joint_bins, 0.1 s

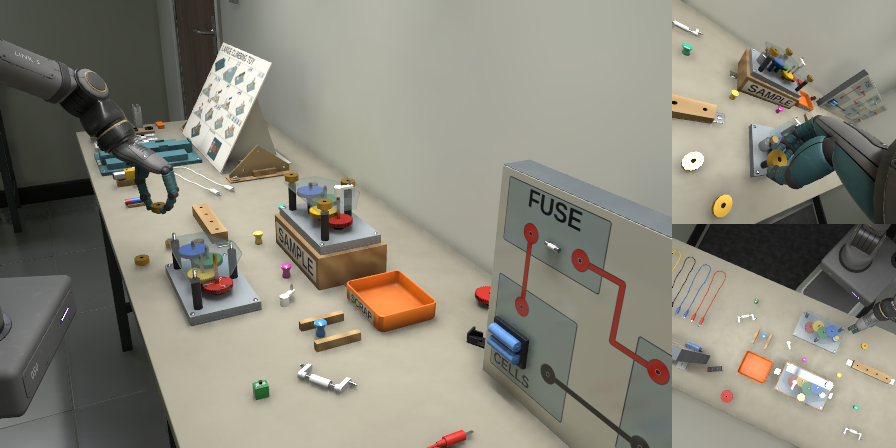R joints -11 -10 40 127 -36 56 94, 339 205 920, 0 -1 -100, 92 -40 0, 18, tips 12 25 104, 18 56 105, 4 54 105. Torso joints 443. Base. Camera 531 -839 1321, 10 91 -40, 99 -11 -1

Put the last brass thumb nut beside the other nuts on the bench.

122 140 138 124 119 134 144 9 128 128 128 128 128 128 128 128 128 128 128 128 128
